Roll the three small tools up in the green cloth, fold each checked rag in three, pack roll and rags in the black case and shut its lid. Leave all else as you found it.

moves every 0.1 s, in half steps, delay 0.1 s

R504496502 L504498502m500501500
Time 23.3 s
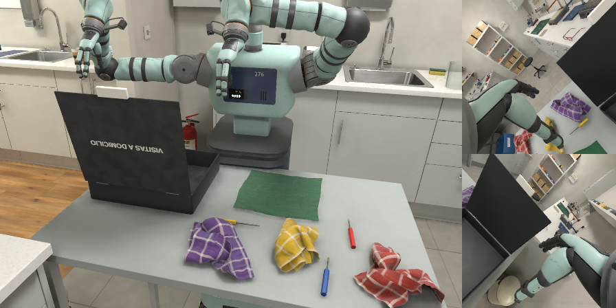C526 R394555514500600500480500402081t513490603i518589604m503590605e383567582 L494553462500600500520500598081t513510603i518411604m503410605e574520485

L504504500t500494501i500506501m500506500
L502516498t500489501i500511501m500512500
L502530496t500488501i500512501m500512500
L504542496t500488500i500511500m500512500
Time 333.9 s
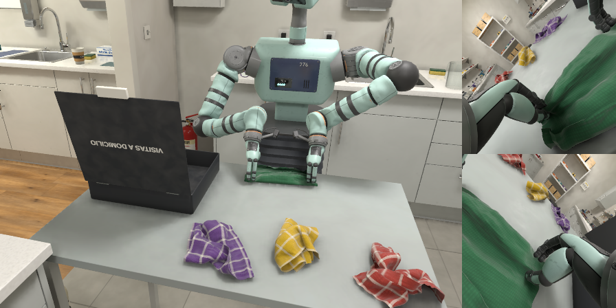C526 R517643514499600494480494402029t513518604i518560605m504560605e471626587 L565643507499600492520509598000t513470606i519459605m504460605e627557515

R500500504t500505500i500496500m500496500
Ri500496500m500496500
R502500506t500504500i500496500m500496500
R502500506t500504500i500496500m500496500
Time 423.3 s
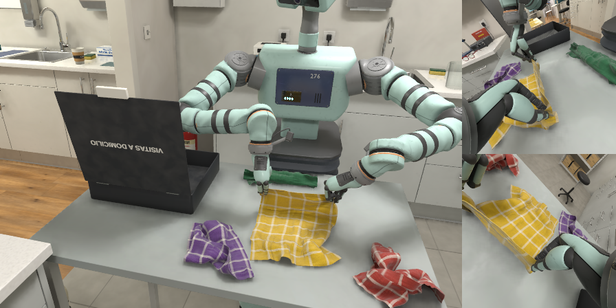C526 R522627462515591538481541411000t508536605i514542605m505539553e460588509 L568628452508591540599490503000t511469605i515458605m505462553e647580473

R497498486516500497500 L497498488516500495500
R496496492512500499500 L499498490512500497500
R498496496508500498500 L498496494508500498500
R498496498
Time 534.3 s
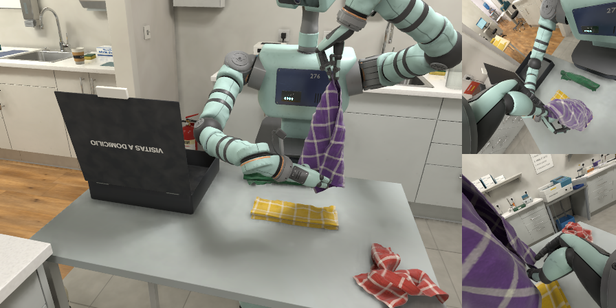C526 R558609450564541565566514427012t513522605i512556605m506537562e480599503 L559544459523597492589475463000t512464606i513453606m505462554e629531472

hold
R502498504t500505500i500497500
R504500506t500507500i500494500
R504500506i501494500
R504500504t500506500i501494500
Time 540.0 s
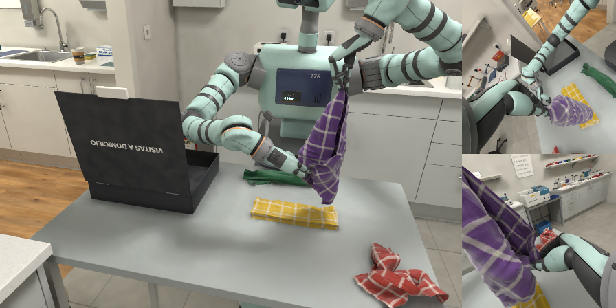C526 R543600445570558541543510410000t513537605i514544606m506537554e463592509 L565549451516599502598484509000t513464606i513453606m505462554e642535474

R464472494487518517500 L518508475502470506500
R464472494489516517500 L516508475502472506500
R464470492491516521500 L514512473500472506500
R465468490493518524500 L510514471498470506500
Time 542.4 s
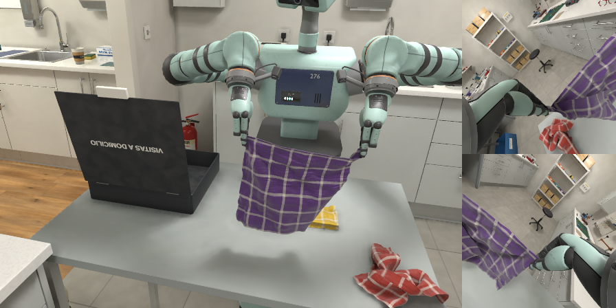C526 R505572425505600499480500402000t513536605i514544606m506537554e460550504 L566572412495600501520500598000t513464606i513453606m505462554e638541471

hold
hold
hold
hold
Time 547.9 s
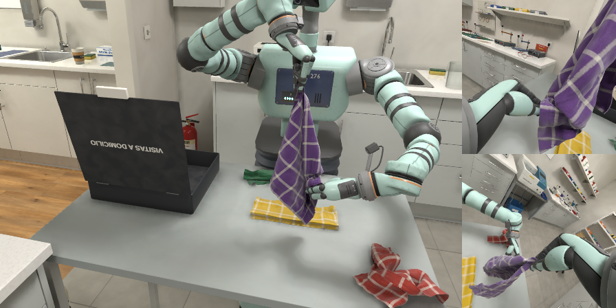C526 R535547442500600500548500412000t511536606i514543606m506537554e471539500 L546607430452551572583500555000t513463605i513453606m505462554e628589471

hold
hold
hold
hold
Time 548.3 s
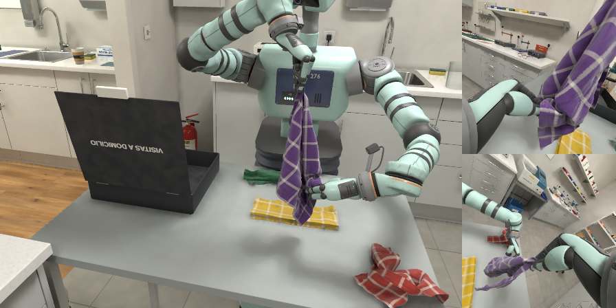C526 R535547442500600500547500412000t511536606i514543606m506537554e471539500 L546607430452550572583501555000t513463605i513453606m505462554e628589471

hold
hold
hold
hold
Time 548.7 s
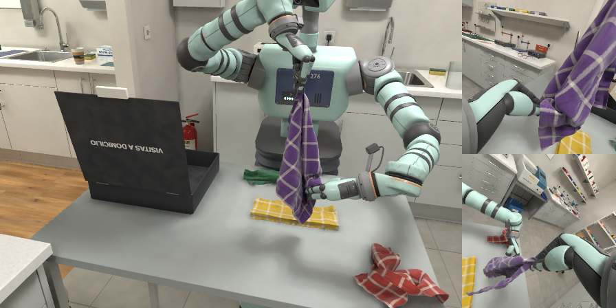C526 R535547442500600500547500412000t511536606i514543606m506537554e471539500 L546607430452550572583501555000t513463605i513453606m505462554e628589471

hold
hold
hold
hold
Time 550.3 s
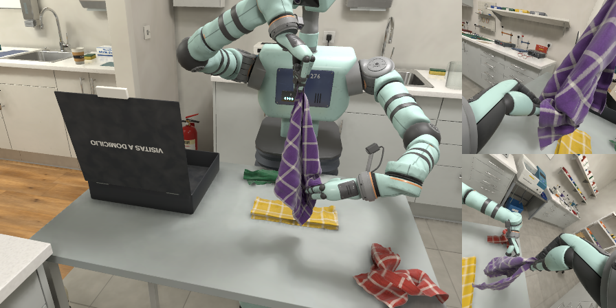C526 R535547442500600500547500412000t511536606i514543606m506537554e471539500 L546607430452550572583501555000t513463605i513453606m505462554e628589471

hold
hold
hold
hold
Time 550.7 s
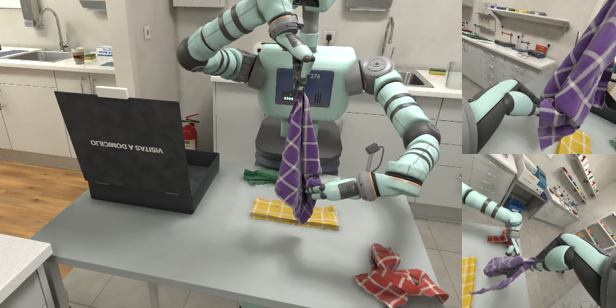C526 R535547442500600500547500412000t511536606i514543606m506537554e471539500 L546607430452550572583501555000t513463605i513453606m505462554e628589471

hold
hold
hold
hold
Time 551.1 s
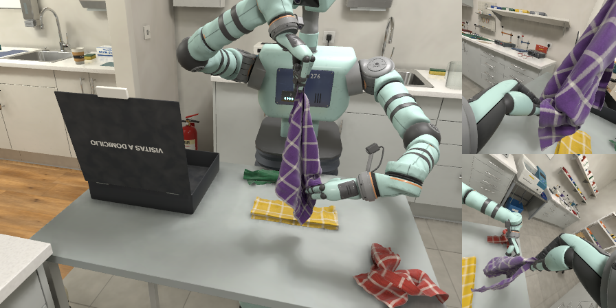C526 R535547442500600500547500412000t511536606i514543606m506537554e471539500 L546607430452550572583501555000t513463605i513453606m505462554e628589471

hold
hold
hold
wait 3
Lt500494498i501507498m500500501
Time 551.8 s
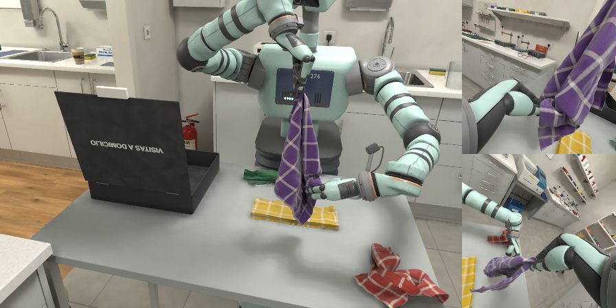C526 R535547442500600500547500412000t511536606i514543606m506537554e471539500 L546607430452550572583501555000t513463605i513453606m505462554e628589471

Lt500506499i500497499m500501504
Lt500513500i499487500m500502505
Lt500516499i500488499m500501506
hold
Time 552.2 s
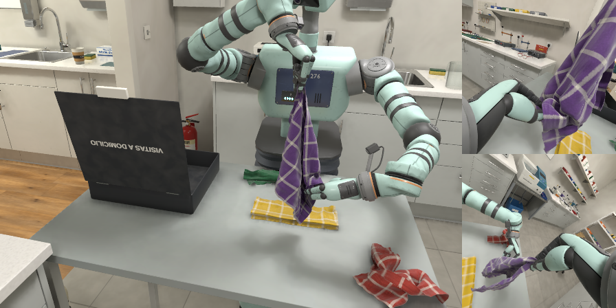C526 R535547442500600500547500412000t511536606i514543606m506537554e471539500 L546607430452550572583501555007t513474605i513444606m505464560e628589471

Li500497499
Lt500502500m500499501
hold
hold
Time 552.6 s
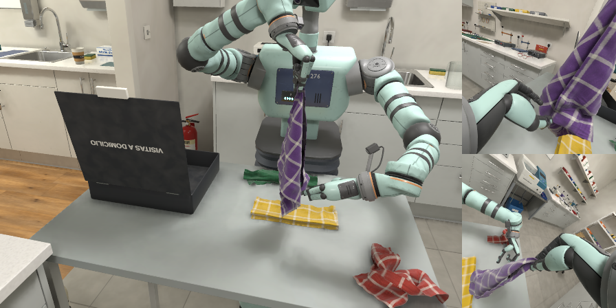C526 R535547442500600500547500412000t511536606i514543606m506537554e471539500 L546607430452550572583501555015t513480605i513441605m505463562e628589471

L502496502
Le488504499
L502494500
R500498504 L504494498
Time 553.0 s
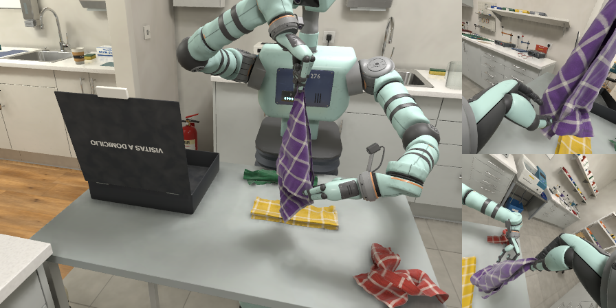C526 R535547442500600500547500412000t511536606i514543606m506537554e471539500 L547607430452550572583501555015t513480605i513441605m505463562e628590472

L504492496
L506488492
L511486489
L513484485e478490495
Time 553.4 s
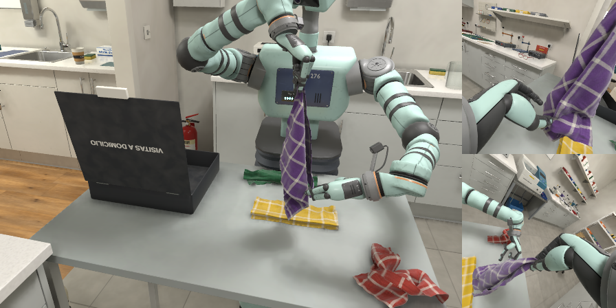C526 R535547442500600500547500412000t511536606i514543606m506537554e471539500 L548605427452550572583501555015t513480605i513441605m505463562e627588471

L513482483e472492492
L513482483e474484492
L513482483e474480492
L513484487e476482493
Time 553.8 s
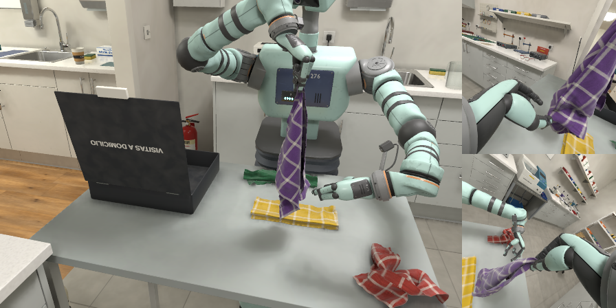C526 R535547442500600500547500412000t511536606i514543606m506537554e471539500 L551602422452550572583501555015t513480605i513441605m505463562e622585470

L508488492e478488493
L504492498
hold
hold
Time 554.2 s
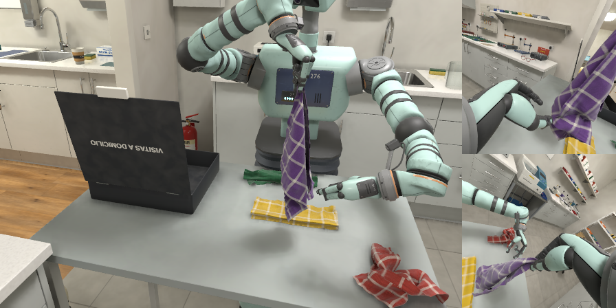C526 R535547442500600500547500412000t511536606i514543606m506537554e471539500 L553600421452550572583501555015t513480605i513441605m505463562e621584469

hold
hold
hold
hold
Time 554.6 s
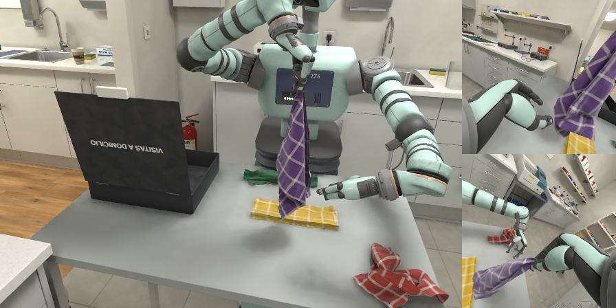C526 R535547442500600500547500412000t511536606i514543606m506537554e471539500 L553600421452550572583501555015t513480605i513441605m505463562e621584469

hold
hold
hold
hold
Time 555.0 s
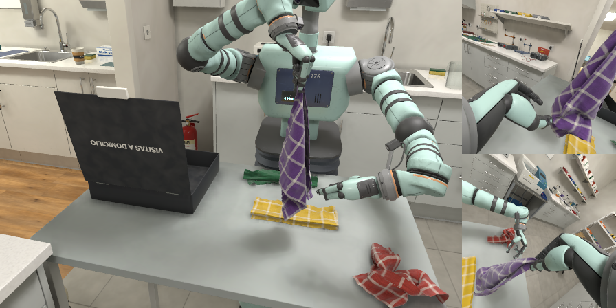C526 R535547442500600500547500412000t511536606i514543606m506537554e471539500 L553600421452550572583501555015t513480605i513441605m505463562e621584469

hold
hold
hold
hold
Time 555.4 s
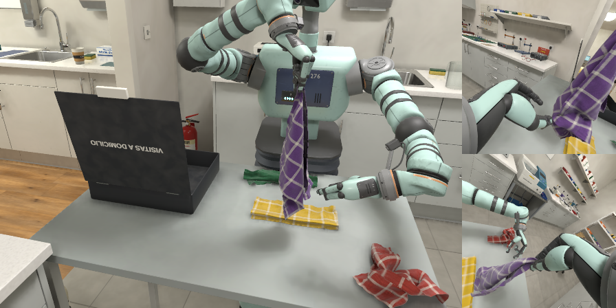C526 R535547442500600500547500412000t511536606i514543606m506537554e471539500 L553600421452550572583501555015t513480605i513441605m505463562e621584469

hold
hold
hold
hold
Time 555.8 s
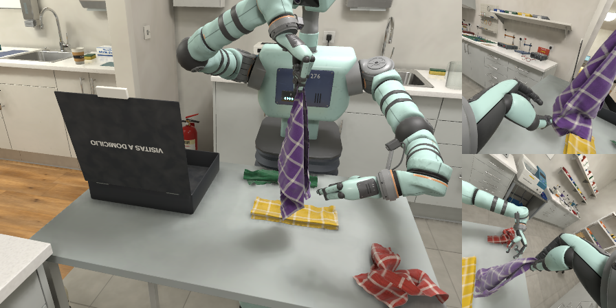C526 R535547442500600500547500412000t511536606i514543606m506537554e471539500 L553600421452550572583501555015t513480605i513441605m505463562e621584469

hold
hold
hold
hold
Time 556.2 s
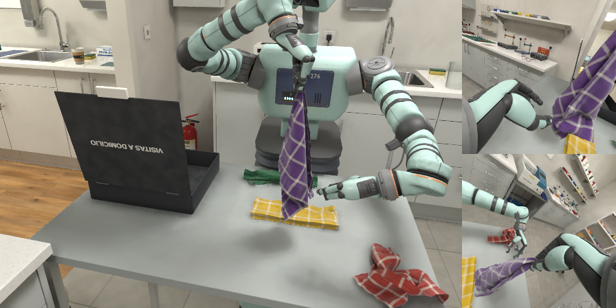C526 R535547442500600500547500412000t511536606i514543606m506537554e471539500 L553600421452550572583501555015t513480605i513441605m505463562e621584469

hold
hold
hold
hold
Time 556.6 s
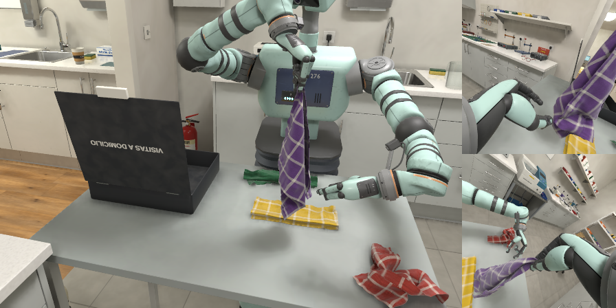C526 R535547442500600500547500412000t511536606i514543606m506537554e471539500 L553600421452550572583501555015t513480605i513441605m505463562e621584469

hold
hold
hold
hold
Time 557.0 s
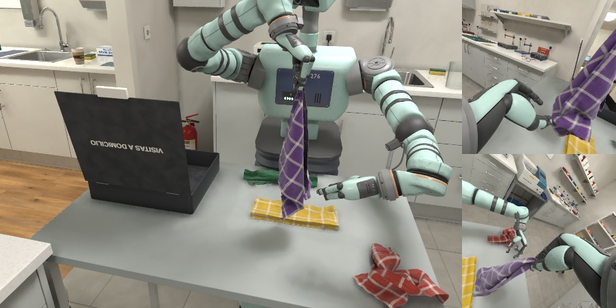C526 R535547442500600500547500412000t511536606i514543606m506537554e471539500 L553600421452550572583501555015t513480605i513441605m505463562e621584469

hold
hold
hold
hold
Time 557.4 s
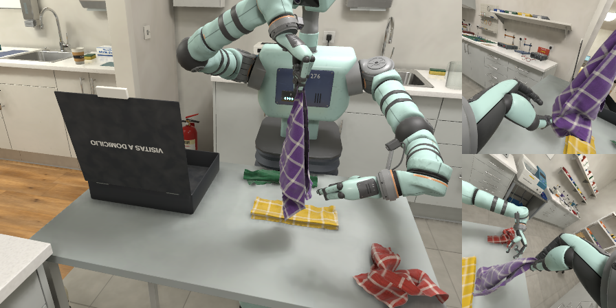C526 R535547442500600500547500412000t511536606i514543606m506537554e471539500 L553600421452550572583501555015t513480605i513441605m505463562e621584469

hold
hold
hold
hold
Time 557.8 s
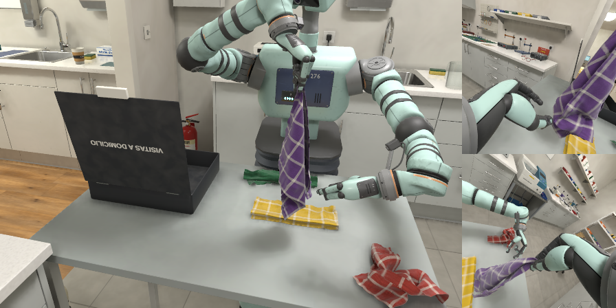C526 R535547442500600500547500412000t511536606i514543606m506537554e471539500 L553600421452550572583501555015t513480605i513441605m505463562e621584469

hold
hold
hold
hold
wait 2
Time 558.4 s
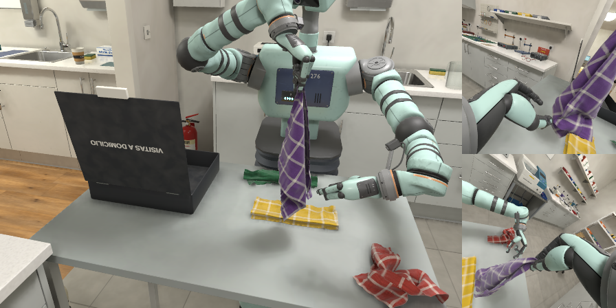C526 R535547442500600500547500412000t511536606i514543606m506537554e471539500 L553600421452550572583501555015t513480605i513441605m505463562e621584469

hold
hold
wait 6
R500496506498498500500 L502496504t500497499
R502496508498494500500 L504496506t500492498i500505499
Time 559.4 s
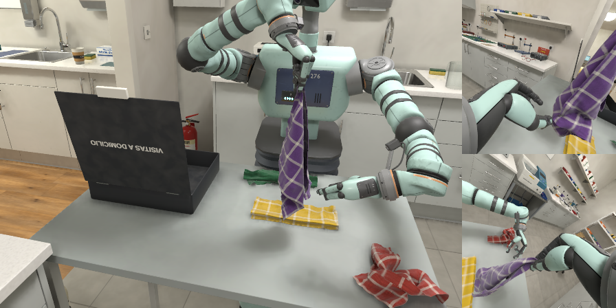C526 R535547442500600500548500412000t511536606i514543606m506537554e471539500 L553600421452550572583501555015t513479605i513441605m505463562e621584469

R501496510500490500500 L504496508t500499500i500501500
R501496512500488500500 L505498510t500497500i500503500
R501496514500484500500 L507498512502500500500t501491498i501508498m500500498
R503494516500482500500e502516494 L507496514t500502500i500500501m500500501
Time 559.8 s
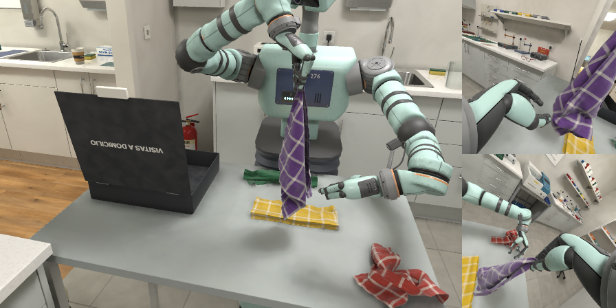C526 R536547444500600499556500417000t511536606i514543606m506537554e470541500 L554601422452550572583500555006t513473604i513446604m505463562e623586470

R503494516500480500500i502491497 L509496515m500500501
R503494516500480500500 L509496513i499496501
R505496518500480500500 L507496512
R503496518500480500500 L507496512502500502500
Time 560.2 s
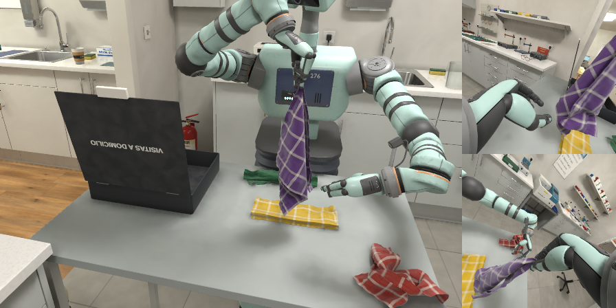C526 R536546447500600499568500427000t511536606i515543606m506537554e470543499 L556600424452550572583500555012t513478604i513444605m505463562e627588471

R503494516502482500500 L509496513
R503494516502482500500 L509496513
R503496516500480500500 L507496512
R503496516500480500500 L507496512502502500500
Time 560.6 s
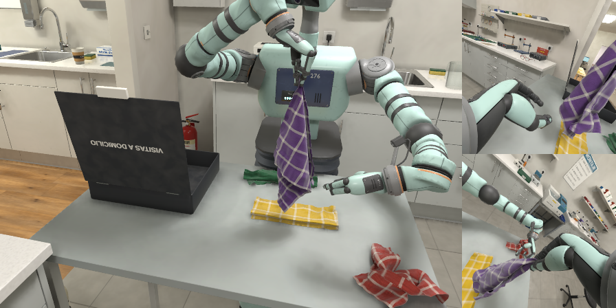C526 R537546451500600500578500438000t511536605i515543606m506537554e470544499 L557600426451549573583500555012t513478604i513444605m505463562e630590472

R503494518500480500500 L507496512
R501494516500480500500 L507496512
R501496514500484500500 L507496512
R501496514500486500500 L505498510502500502500
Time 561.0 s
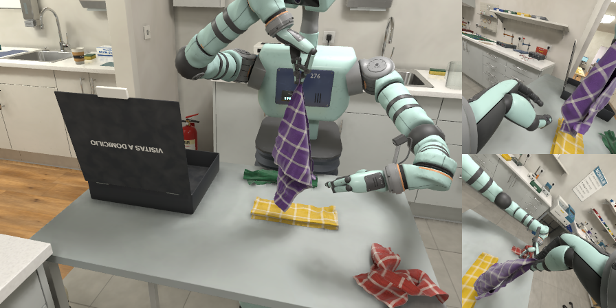C526 R538545453500600500586500450000t511536605i515543606m506537554e470545499 L559600429452548573584500555012t513478604i513444605m505463562e633591473

R501496510500490500500t503511497 L504496506
R502496508500494500500 L504496506
R500496506500496500500
hold
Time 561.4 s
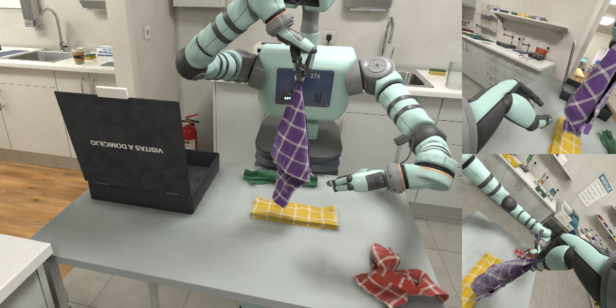C526 R538545455500600500589500455000t510536605i515543606m506537554e470545499 L560600429451547574584500555012t513478604i513444605m505463562e634592474

hold
hold
hold
hold
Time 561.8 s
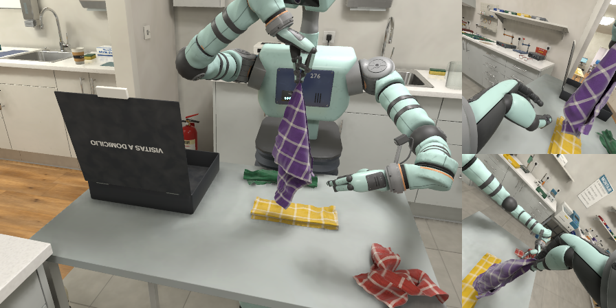C526 R538545455500600500589500455000t510536605i515543606m506537554e470545499 L560600429452547574584500555012t513478604i513444605m505463562e634592474

L498496502
hold
hold
hold
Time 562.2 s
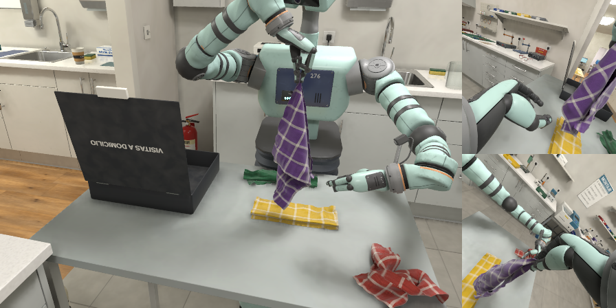C526 R538545455500600500589500455000t510536605i515543606m506537554e470545499 L560600429452547574584500555012t513478604i513444605m505463562e634592473

hold
hold
hold
hold
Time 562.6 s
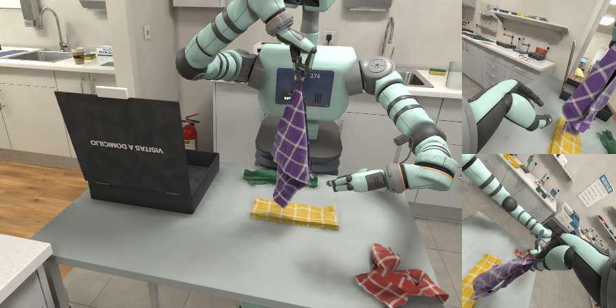C526 R538545455500600500589500455000t510536605i515543606m506537554e470545499 L560600429452547574584500555012t513478604i513444605m505463562e634592473

hold
hold
hold
hold
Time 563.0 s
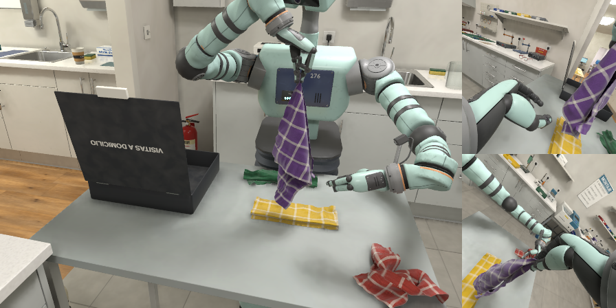C526 R538545455500600500589500455000t510536605i515543606m506537554e470545499 L560600429452547574584500555012t513478604i513444605m505463562e634592473

hold
hold
hold
hold
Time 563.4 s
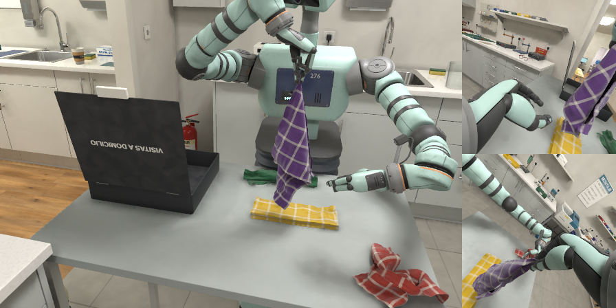C526 R538545455500600500589500455000t510536605i515543606m506537554e470545499 L560600429452547574584500555012t513478604i513444605m505463562e634592473

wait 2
L500498508
L501500514
L503500518
L503498522
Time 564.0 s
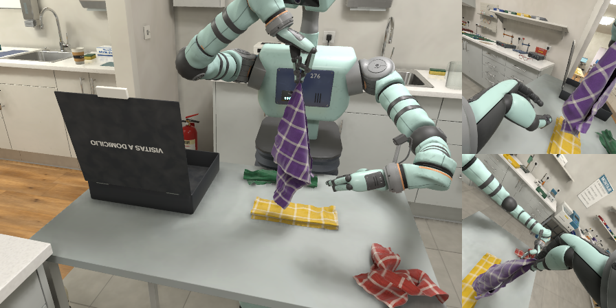C526 R538545455500600500589500455000t510536605i515543606m506537554e470545499 L560600431451547574584500555012t513478604i513444605m505463562e636593475

L504500528
L504502530
L502502528
L503500524
